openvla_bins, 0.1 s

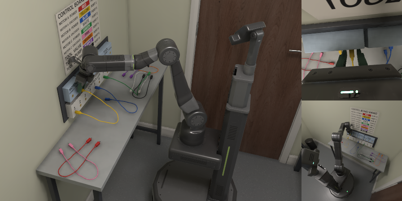R -363 -62 1668, -33 69 64, 30 -57 76, 28. Base. Camera 1177, 1 -80 -60

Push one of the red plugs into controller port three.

128 128 128 128 128 128 58 128 128 128
